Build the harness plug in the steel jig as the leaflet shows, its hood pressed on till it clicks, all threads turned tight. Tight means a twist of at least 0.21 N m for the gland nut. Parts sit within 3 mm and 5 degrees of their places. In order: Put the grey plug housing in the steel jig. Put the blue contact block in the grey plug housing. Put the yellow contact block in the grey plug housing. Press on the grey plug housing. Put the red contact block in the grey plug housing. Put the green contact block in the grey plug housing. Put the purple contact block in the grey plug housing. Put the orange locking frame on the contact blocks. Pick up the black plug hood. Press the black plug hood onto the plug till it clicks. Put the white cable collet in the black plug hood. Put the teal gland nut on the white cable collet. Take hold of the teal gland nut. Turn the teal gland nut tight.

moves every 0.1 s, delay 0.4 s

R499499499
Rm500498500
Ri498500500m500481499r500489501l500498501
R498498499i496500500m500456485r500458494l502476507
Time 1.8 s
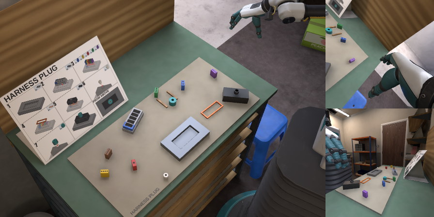C554 R587758539500600500412500548096t515488623i521606624m504606625r487607622l472604602e688718514

Ri495500500m502445462r502437467l506446496
Rm502459456r503449447l507439468
Ri498500500m502482469r502476456l505461455
Rl501489465
Rm500499494r500500496l500501484
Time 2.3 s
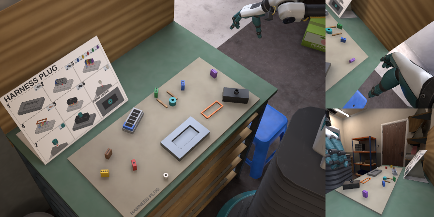C554 R587758539500600500412500548086t515488623i518605624m504573618r487577620l473589608e688717514

Rm500500495r500500498l500501494
Rr500501496l501500497 B501504503
Rr500500498 B502514511
Rr500500498 B503528523
Rr500501499 B504541533
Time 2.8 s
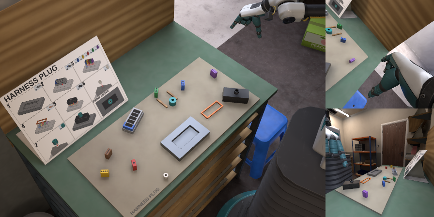C554 R587758539500600500412500548072t515488623i516605624m506544578r490539570l478539563e688718514

Rr500501499 B505552541
B506558546
B506562549
B506561549
B505556545
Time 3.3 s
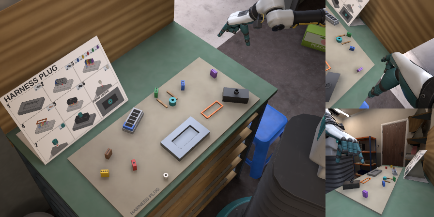C554 R570758524500600500409500541072t515488623i515605624m506544574r490540567l479539560e675718508

B504547539
B504537531
B503524520
hold
hold
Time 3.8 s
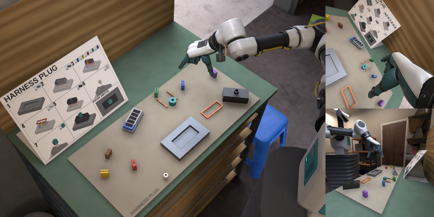C554 R531758483501600500403501525072t515488623i515605624m506544574r490540566l479539560e639718486

hold
R497501502499501501500t500511501i500489501 B500501500
R490503496497501501500
R485505490496501501500t500514501i500487501
R481508493494502501500t500512500i500487500
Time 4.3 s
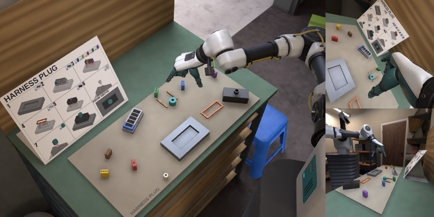C554 R523758471500600500402500520072t515488623i515605624m506544574r490540566l479539560e627717477

R473515497491503502500t500507500i500497500
R465522498487504503500t500515500i500485500m500500499r500500498l500500498
R459526495485505503500t500505500i500496500m501500500r500500499l500500499
R456527494485505504500t501514499i501484499m500500499r500500499l500500499
R455528493485506505500t500498500i500503500m500500501r500500501l500500501
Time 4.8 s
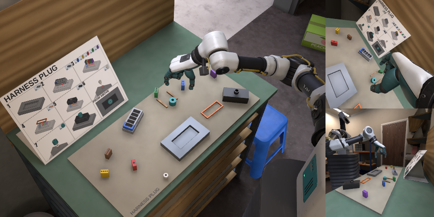C554 R517761470498600492403500523045t515505624i516587625m506544574r490540566l479539560e618742469

R457529494486506505500
R459531495486506506500i499507500
R461532496486506506500
R465532497487505506500
R471530497490505505500
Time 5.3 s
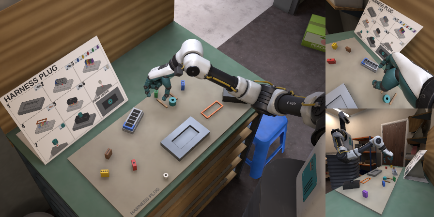C554 R496775467490594467405501530030t515516624i516578625m506544574r490540566l479539559e595760451

R482524498494504504500
R491517499497503502500
R496509500
R498504500500501501500
R500501500500500501500
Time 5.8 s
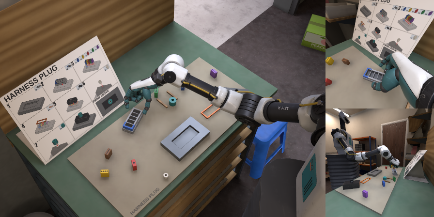C554 R479790465481584450407501537037t515511625i515582625m506544575r490540566l478539560e580761441

hold
hold
R501498499
hold
hold
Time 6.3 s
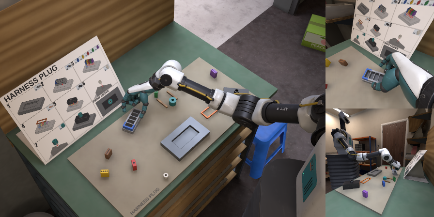C554 R475795465478582447408500539037t515511625i515582625m506544575r490540566l478539560e578760440

hold
R502497498
hold
R501497498
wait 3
R501500497
R500503496
R499507496
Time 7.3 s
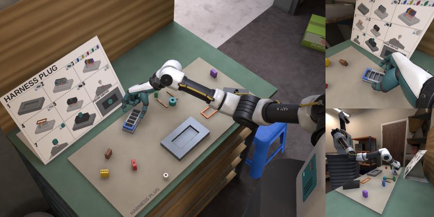C554 R475795465478582447408500539037t515511625i515582625m506544575r490540566l478539560e578761440

R499509497
R500509498
R501508498
R501507499
R501505499
hold
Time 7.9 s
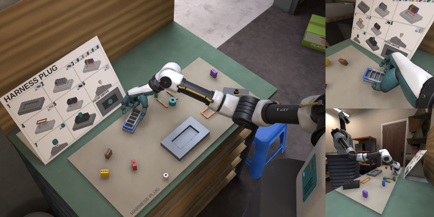C554 R475797464478582447408500539037t515511625i515582625m506544575r490540566l478539560e577761438

hold
hold
R501499498t500506500i500495500
hold
R501500498t500506500i500495500
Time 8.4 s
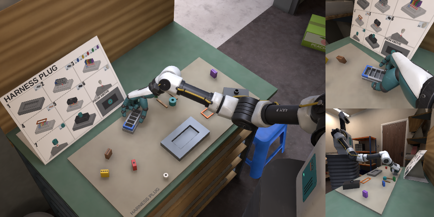C554 R475802464478582447408500539037t515511625i515582625m506544575r490540566l478539560e577761438

R501500499t500504500i500495500
Rt500504500i500495500
R501499499t500504500i500495500
R501498499t500504500i500495500
R501496499t500500499
R504487498500501499500t500505499i500496499m500500499
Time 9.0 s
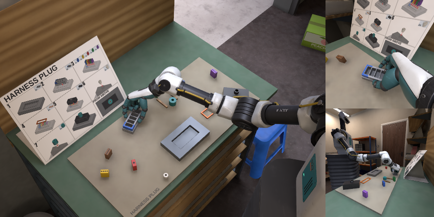C554 R475803463478582447408500539026t515518625i515575625m506544575r490540566l478539560e577761438

R508478496500502499500t501514497i502488497m500500497r500500497l501501498
R521474491501505499500t502522495i503481495
R534476487501507499500t502522495i503480495m500500497r500500497l501500497
R545482482501509498500m500500497r500500497l500500498
R549487480500510497500m500500497r500500497l500500498
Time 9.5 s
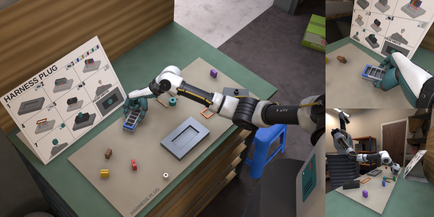C554 R476800463478582447408501539023t515520624i515572625m506544574r490540566l479539560e577762438

R551493478500510497500m500500497r500500497l500500498
R551496478500510497500i501479494m500500497r500500497l501501498
R551499479500510497500
R550500479500511497500m500500497r500501497l500501498
R547501481500510497500
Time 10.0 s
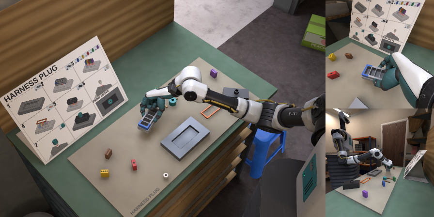C554 R494792456473584452415503552021t515522624i516571625m506544569r490540561l479540556e599770440

R541502483500508498500m500500497l500500498
R529504488500506498500
R519505491m500501498r500501499l500501498
R510504495499502499500
R505502497
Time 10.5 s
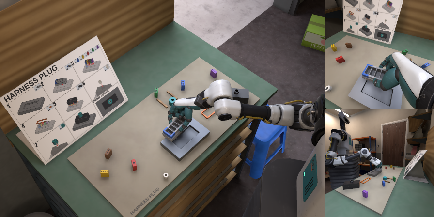C554 R518792447469585458426506567021t515522624i514571625m506544565r490541558l478541553e628771441

R502501498r499501499
hold
hold
hold
hold
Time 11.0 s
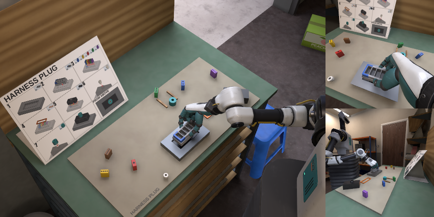C554 R526794444468586459429507571021t515522624i514571625m506545563r490541557l478542551e638769441

R499499499
R498500499
R497500499
R498499499
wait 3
R500500499
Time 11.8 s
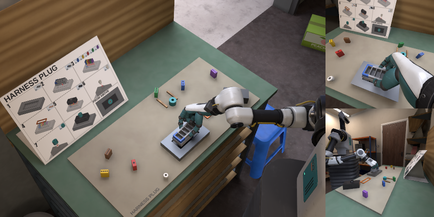C554 R526794444468585459429507570021t515522624i514571625m506545562r490542556l478542551e638770440

R500501498501499501500
R500502498
R500503499
R500503499
R499503499t501521495r500501500
hold
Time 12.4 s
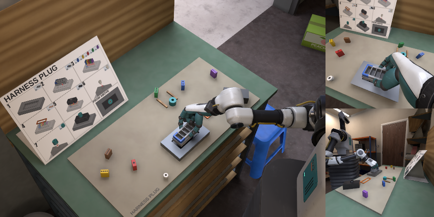C554 R526795444468586459429506570021t515522624i514571625m506545562r490542556l478542551e638770440

hold
R497499498
hold
R498500498
R499500499501500501500
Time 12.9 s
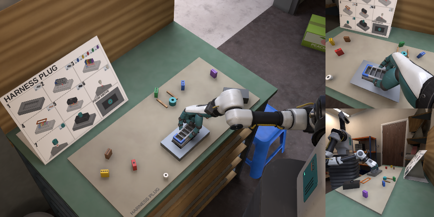C554 R526797444468586460429506570021t515522624i514571625m506545562r490543556l478542551e638770438

R500501498502500503500
R502503498502500505500
R502504499500500506500
R502504500499500506500
R502504500498500504500
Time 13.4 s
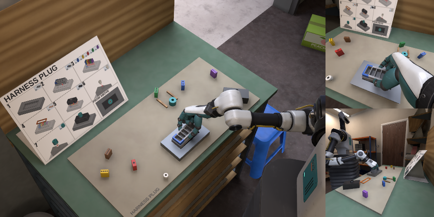C554 R525797443467586460429505570021t515522624i514571625m506545562r490543556l478542551e638772437

R501503500
R500501500499500501500
R500500499
hold
hold
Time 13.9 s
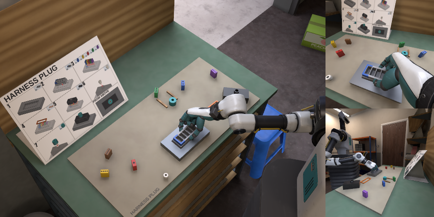C554 R526799443460582460428499570021t515522624i514571625m506545562r490543556l478542551e643770436

Rt500517496i503484496
R499500499t500507499i501494499
Rt500499500i500501500
R499499499t500497500i499503500
R499498499t500495500i500504500
R499496499t500490500i500509500m500499505r500499502l500499501
R499486500t500493500m500498507r500498506l501498505
R500478505500502500500i500505500m500499509r500499504l500498504
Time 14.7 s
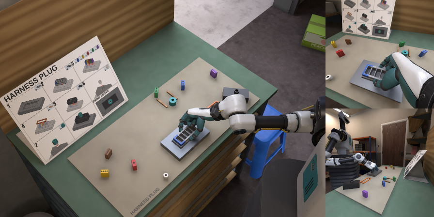C554 R526800443459582459428499570023t515521624i514572625m506545562r490543556l478542551e644770436

R500478520500508500500i501501500m500500506r500499503l501499506
R500485536500514500500m500501504r500498503
R500492546499517501500m500500502r500498504l501499504
R500497549499518501500l500500502
R499499550499518501500t500501500m500500501r500500502l500500501
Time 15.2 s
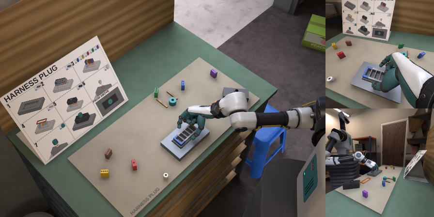C554 R526795444459582460429499570035t515512624i514581625m506543569r490541560l478540554e644767441

R499499550500519501500r500501501
R499498550500519502500r500501501
R500499549500519502500r500501501
R500499550500519501500
R500500549500519501500
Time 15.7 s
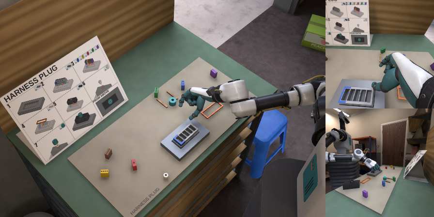C554 R526792467449581471451500587036t515512624i515581625m506543574r490539565l478539559e644751457

R500501545500517501500
R500502539500515501500
R500503528500511500500
R499503518501508500500
R500503510501505500500
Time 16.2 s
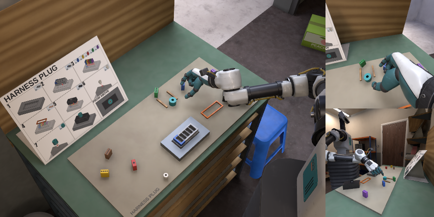C554 R526792493440579488481500598035t515512624i515581625m506544574r490540566l479539559e640749461

R500501505
hold
hold
hold
hold
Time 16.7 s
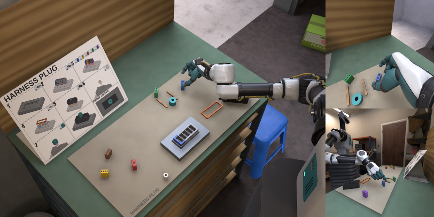C554 R526794507438579499498500600035t515512624i515581625m506544574r490540566l479539559e634754458

R499501499t500505500i500495500
R499504499
R499507499500501501500i500495500
R500509498
R500509498t501509499i501491499m500500498r500500498l500500499
R500509499t500503500i500497500m499500500r500499500l501500500
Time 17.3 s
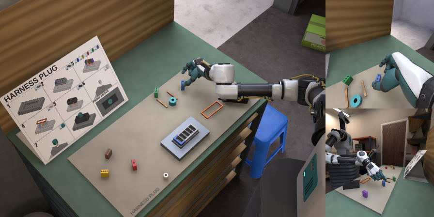C554 R526794508438579500499500600034t515513624i515580625m506544574r490540566l479539559e634755458

R500507499t501510499i501490499m500500498r500500498l501500499
R500505499t499497501i499504501m500500501r500500501l500500501
hold
Rt499494500m500500502
hold
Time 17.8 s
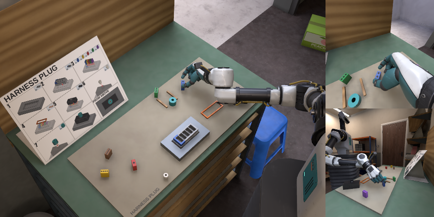C554 R526800508438578500500500600021t515522624i516571625m506544573r490540565l479539559e632759454

hold
hold
hold
hold
hold
hold
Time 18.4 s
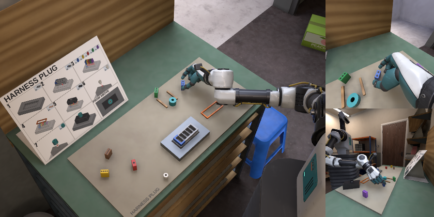C554 R526801508438578500500500600026t515518624i515575626m506543574r490540566l478539560e632760453

Rt500505500i500494499
R500499499
R500500499t500505500i500494500
Rt500504500i500496500
R500500499t500503500i500496500
Rt500503500i500495500
Rt500504500
R500496499t500499500i500499500
R500487498t501507499i501493498m500500499r500500499l501500499
R499477494500498500500t501515496i502486495m500500497r500500497l501500497
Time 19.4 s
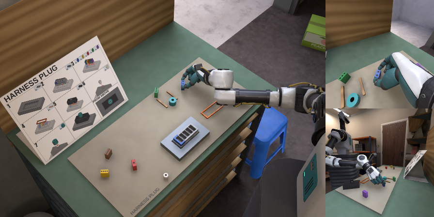C554 R526801508438578500500500600016t515525624i515567625m506543574r490540566l478539560e632761453

R498471483500494500500t502520494i503482494
R497470470500490500500m500500497r500500497l501500497
R496475459499487500500t502520494i503482494m500500497r500500497l501500498
R496483453499485499500m500500497l500500498
R496490450500484499500m500500497r500500497l500500498
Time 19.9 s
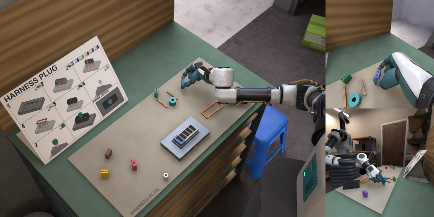C554 R526797507437578500499500600013t515526624i516565625m506543573r490540565l479539559e633758455

R495494449500483500500
R494497449500483500500m500500497r500501497l500501498
R494498450500483500500
R494499450500484500500m500500497l500501498
R494499450500484500500m500500497r500501498
